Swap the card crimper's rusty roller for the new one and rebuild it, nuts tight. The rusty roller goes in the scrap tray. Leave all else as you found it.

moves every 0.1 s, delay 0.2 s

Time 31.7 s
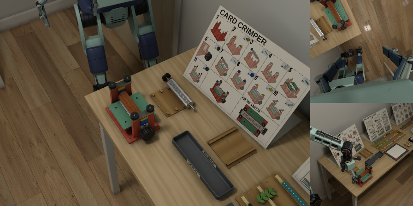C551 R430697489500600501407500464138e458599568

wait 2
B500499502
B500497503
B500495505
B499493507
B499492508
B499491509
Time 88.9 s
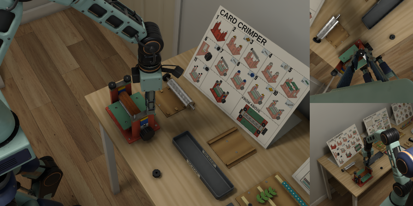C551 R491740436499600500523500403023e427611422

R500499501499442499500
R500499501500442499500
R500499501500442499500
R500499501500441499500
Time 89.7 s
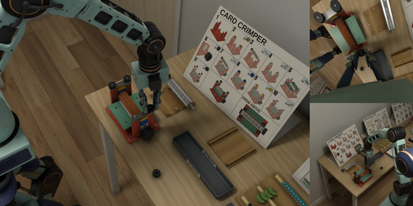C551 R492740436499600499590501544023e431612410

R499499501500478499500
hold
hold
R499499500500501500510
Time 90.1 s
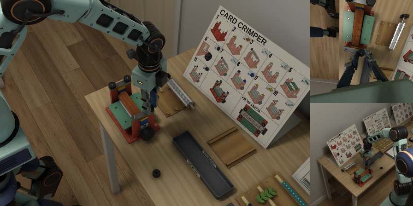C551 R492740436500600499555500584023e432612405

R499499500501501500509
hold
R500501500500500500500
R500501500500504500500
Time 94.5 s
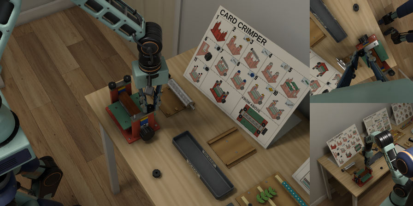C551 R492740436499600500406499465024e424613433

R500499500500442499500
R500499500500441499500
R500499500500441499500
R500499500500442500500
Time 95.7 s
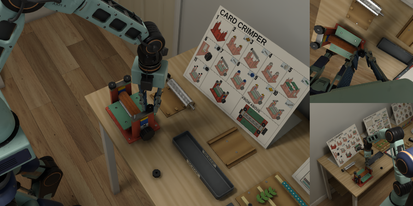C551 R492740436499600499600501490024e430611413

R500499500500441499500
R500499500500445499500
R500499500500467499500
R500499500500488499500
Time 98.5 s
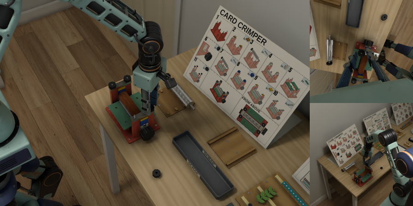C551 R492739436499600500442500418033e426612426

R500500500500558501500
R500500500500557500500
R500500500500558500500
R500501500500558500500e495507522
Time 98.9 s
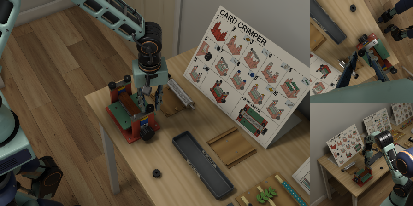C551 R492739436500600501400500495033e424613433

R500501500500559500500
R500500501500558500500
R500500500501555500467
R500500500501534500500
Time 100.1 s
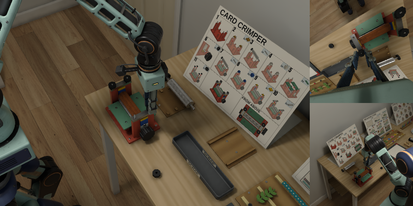C551 R492739436500600500462500592024e421618446

R500500500499441500500
R500500500500441499500
R500500500500441499500
R500500500500441499500
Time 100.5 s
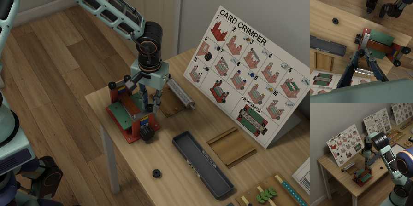C551 R492739436500600500405499532024e423615439

R500500500500442499500
R500500500500441499500
R500500500500442499500
R500500500500441499500
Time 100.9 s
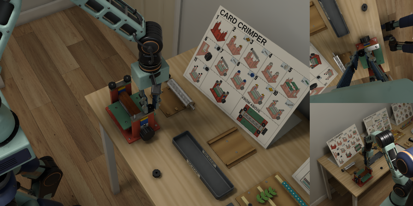C551 R492739436499600500416499446024e425613431

R500500500500441499500
R500500500500442500500
R500499500500442500500
R500499500500441500500
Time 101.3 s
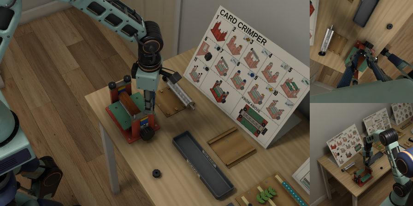C551 R492739436499600500490500400024e426611425

R500499500500441500500
R500499500500442500500
R500500500499442499500
R500500500499442499500
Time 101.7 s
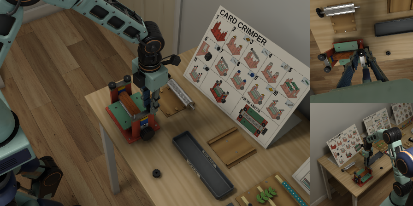C551 R492739436499600500572500431024e428611418

R500499500499442499500
R500499500500441499500
R500500500500442500500
R500500500500442499500
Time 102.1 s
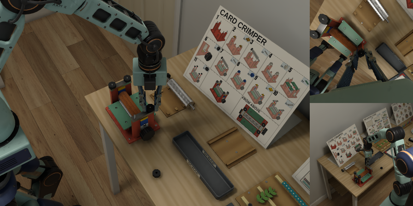C551 R492739436500600499599500513024e430611412

R500500500500447499500
R500500500500467500500
R500500500500489500500
hold
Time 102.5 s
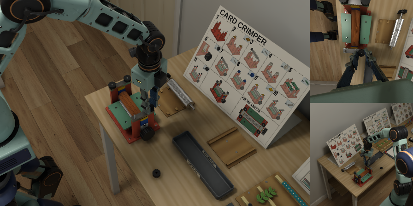C551 R492739436500600500558500581024e432612406

hold
R500500500500500500510
R500500500500500500509
hold
hold
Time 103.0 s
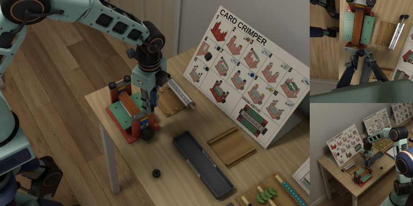C551 R492739436500600500555500584024e432612405

R500500500500514500500
R500500500500538500500
R500499501500553500500
R500499500501557500500
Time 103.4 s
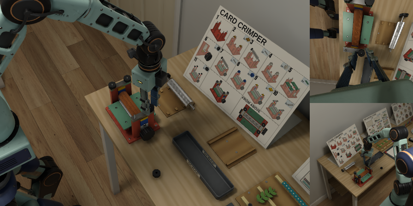C551 R492739436500600500562500578033e432612406

R500500500501557500500
R500500500500558500500
R500500501500559500500
R500500500500559500500
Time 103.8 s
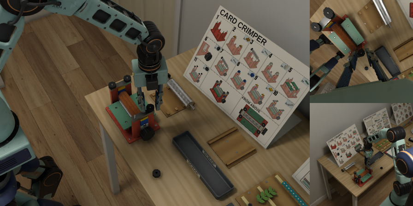C551 R492739436500600500600500506033e430611412

R500500499500559500500
R500500500501558500500
R499500501501557501500
R500500500501559501500
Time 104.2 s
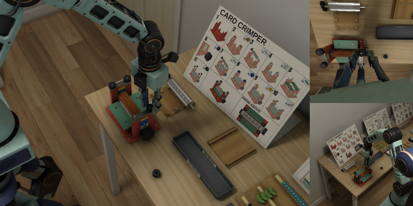C551 R492739436500600499566500425033e428611418

R500500500500559500500
R500501500500557500500
R500501500501557500500
R500500500501559500500
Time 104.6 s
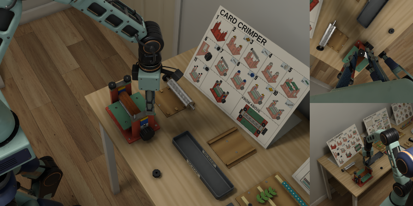C551 R492739436499600500483500402033e426611424

R500500500500558501500
R500500500500559501500
R500500500500557500500
R499500500500557500500
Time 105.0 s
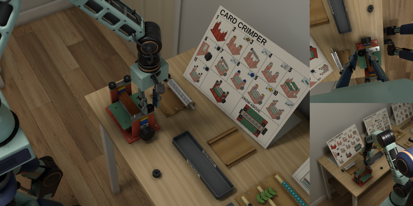C551 R492739436500600501413500452033e424612430

R500500500501558500500
R501501500501558500500
R500501500500545501467
R500500501500520501500
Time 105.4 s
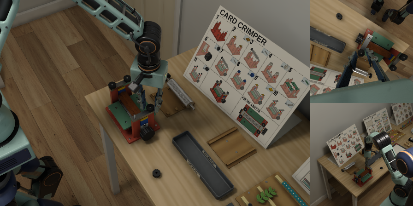C551 R492739436501600501407500537033e422614438

R500500500500505500500
hold
hold
hold
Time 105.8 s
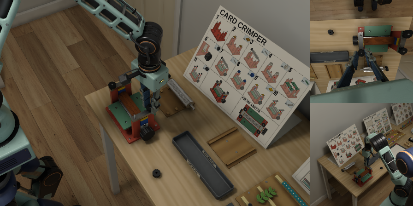C551 R492739436500600501430500571024e422616441

R499499500500487500500
R499499500499463500500
R499499500499446499500
R500499500500441499500
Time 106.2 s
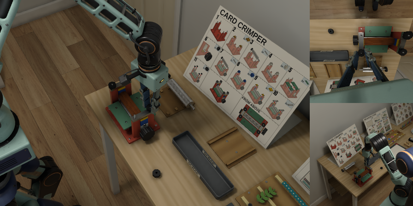C551 R492739436500600501425500566023e422615441

R500499500500441499500
R500499500500440499500
R500499500500442499500
R500499500500442499500
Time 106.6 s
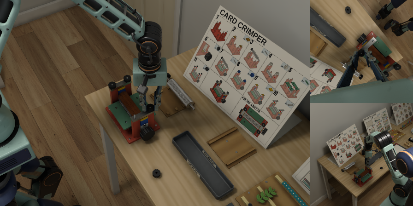C551 R492739436500600500401500486023e424613433

R500498500500441499500
R500498500500441499500
R500498500500442499500
R501498500500441499500
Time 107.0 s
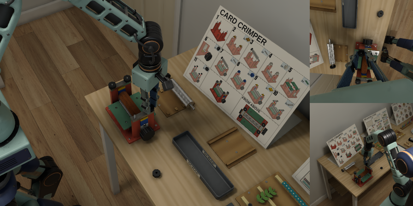C551 R492739436499600500449500414023e426612426

R501498500500443499500
R501498500500441499500
R501498501500442499500
R500498501500441499500
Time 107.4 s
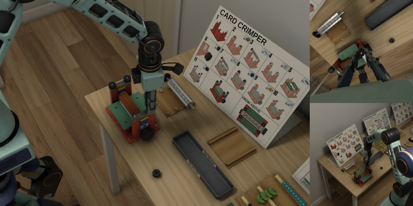C551 R492739436499600500535500406023e428611420

R500498501499441499500
R500498501500442499500
R500498501500442499500
R500497501500441499500
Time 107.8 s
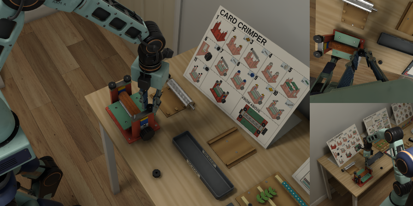C551 R492739436499600499595501469023e429611414

R500497501500441499500
R500497501500441499500
R499499500500455499500
R499501500500478500500
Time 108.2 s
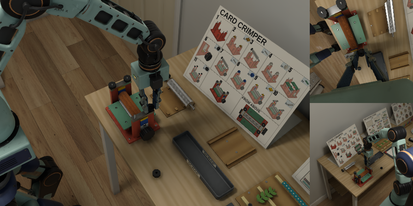C551 R492739436500600499584501554023e431611408

hold
hold
hold
hold
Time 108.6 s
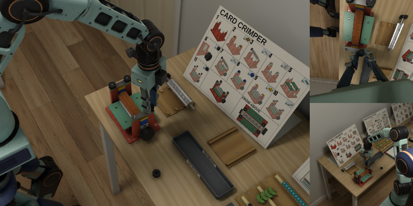C551 R492738436501600499555500584023e431612405

hold
R499501500
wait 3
R499492500
R499485500
R499486500
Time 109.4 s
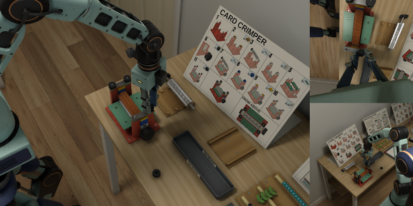C551 R492738436501600499555500583023e431612405

R501492499500501500500
R504496496500507500500
R506499491500517500500
R510500484501531500500
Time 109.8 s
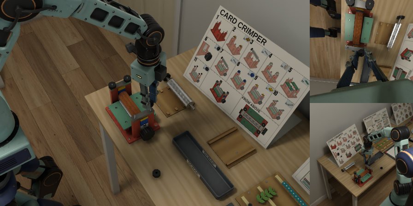C551 R492733436500600499557500582023e429610405

R515500476501544500500
R519500468500551500500
R523501463500554500500
R524505462500553500500
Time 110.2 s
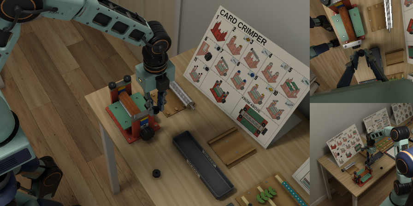C551 R497733427500600500591500541023e429610405

R523511461500554500500
R523523464500555499500
R520534468500552499500
R515540476500543500500
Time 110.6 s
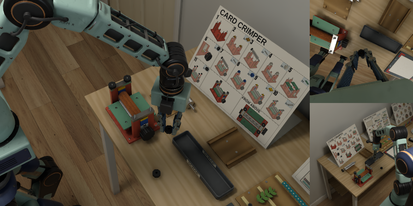C551 R507737411499600500592501460023e435614404

R510541484500532499500
R505539492499517499500
R502539497499506499500
R501533500500501499500
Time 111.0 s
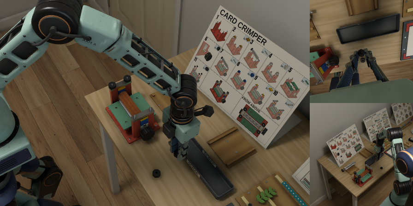C551 R513754401499600500555500416023e446624405

R500525500
R499516500
R500508500
R500504500
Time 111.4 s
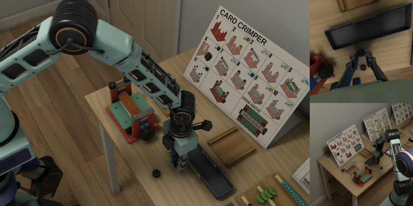C551 R513768401500600500552500415023e453632405

R500501500
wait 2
R500501500
R500503500
R500505500
R500500500
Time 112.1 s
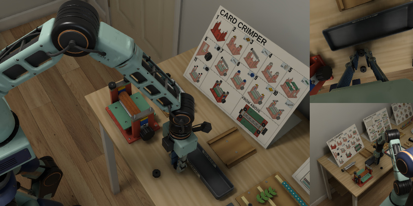C551 R513769401500600500553500415023e454633405

hold
hold
hold
hold
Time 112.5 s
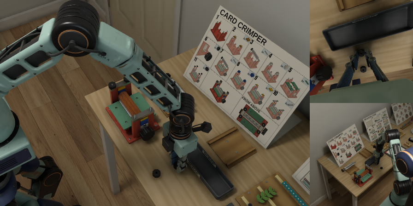C551 R513769401500600500553500415023e454633405

hold
R500500500500500500514
hold
hold
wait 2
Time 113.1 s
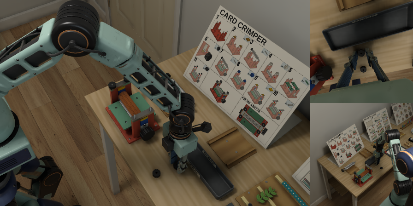C551 R513769401500600500553500415036e454633405

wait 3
R501500500
hold
hold
R500491500
R500481500500500500503
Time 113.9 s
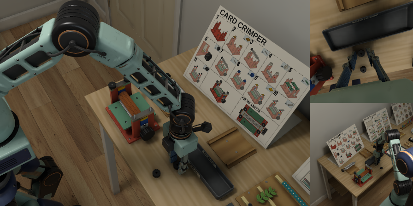C551 R513769401500600500553500415038e454633405

R499471500
R499464501500501501500
R496460506500507501500
R491458514500514500500
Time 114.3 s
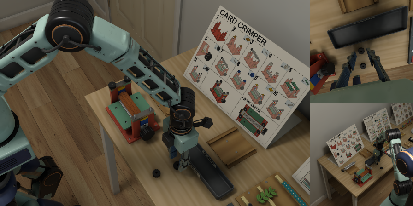C551 R513761401500600500553500415041e451629405

R483460526500526500500
R478462536501537501500
R473470545501544501500
R470481548501548501500
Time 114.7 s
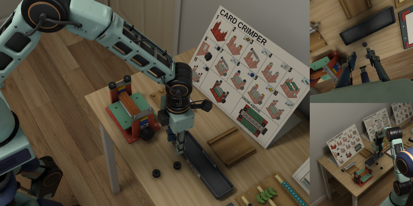C551 R509743407500600500532500405041e440618410

R470492549500548501500
R471498550501549501500
R470500549501549501500
R470500548501549501500
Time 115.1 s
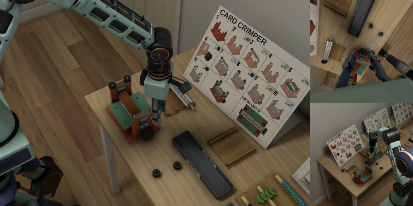C551 R497734427500600500463500407041e426611422

R470500548501549501500
R470501549501549501500
R472500546501546501500
R475500540501541501500
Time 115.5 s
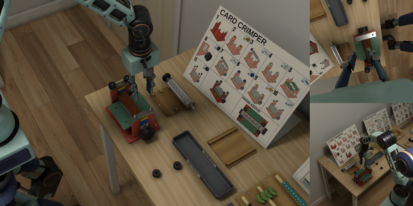C551 R484734449500600500410500457041e416609433

R482501529500531501500
R489501517500519501500
R495500508501509500500
hold
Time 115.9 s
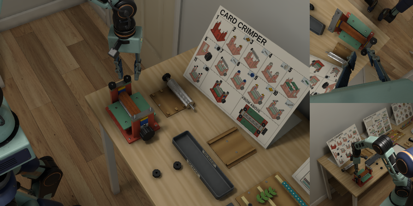C551 R473734466501600500401500516041e408609442

hold
hold
R500504500
R500508499
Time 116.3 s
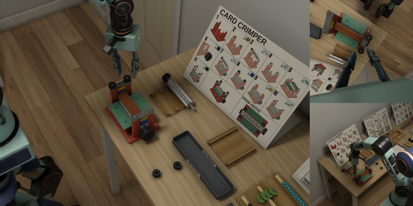C551 R472734468501600501403501524041e407609442

R501512499499500501500
R501513500
R500510500500500500500
R500506500
